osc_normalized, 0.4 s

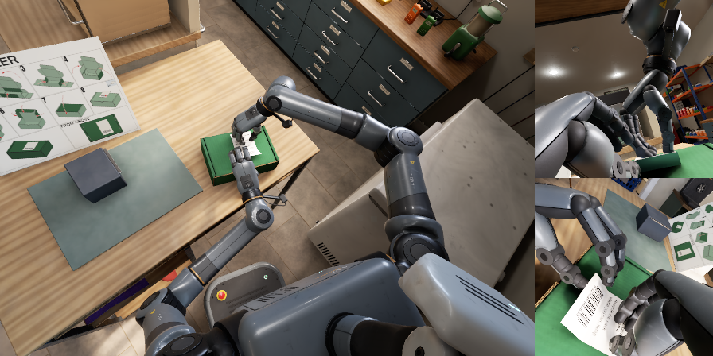R 601 -89 892, -4 -10 -99, 8 99 -10, 14, tips 17 32 124, 25 63 125, 6 61 124, -14 63 121. L 534 -55 908, 84 -21 -50, -54 -27 -79, 22, tips 17 -27 124, 25 -65 125, 6 -66 125, -14 -66 121. Base. Camera 172 162 1645, 32 -32 -89, -35 -91 20

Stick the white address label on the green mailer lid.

[-0.004, 0.001, 0.010, 0.000, 0.000, 0.000, 0.54, 0.000, 0.000, 0.000, 0.000, 0.000, 0.000, 0.000, 0.000, 0.000, 0.000, 0.000, 0.000, -0.153, 0.022, 0.015, 0.000, 0.000, 0.000, 0.49, 0.001, 0.013, 0.000, 0.000, -0.011, 0.000, 0.000, -0.009, 0.000, 0.002, -0.012, 0.000, 0.000, 0.000, 0.000]
